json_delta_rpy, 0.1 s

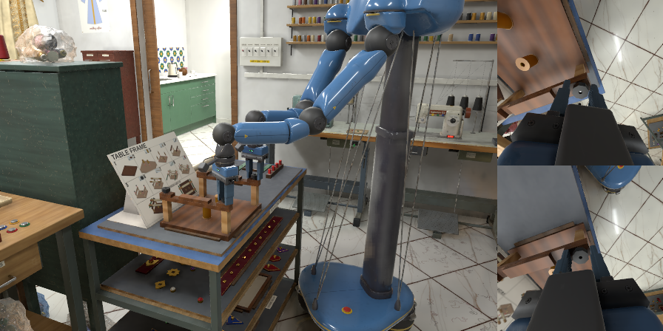R 510 126 938, 0 0 -100, -77 63 0, 38. L 641 349 938, 0 0 -100, -43 90 -1, 38. Base. Camera 710 1542 1436, -12 -95 -30, -99 12 0

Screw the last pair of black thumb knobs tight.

{"right": {"position": {"x": 0.4, "y": 0.0, "z": 0.8}, "rotation": {"roll": 0.2, "pitch": 0.0, "yaw": 5.9}, "grip": 0.45}, "left": {"position": {"x": 0.2, "y": 0.0, "z": 0.6}, "rotation": {"roll": 0.0, "pitch": 0.0, "yaw": 6.0}}}
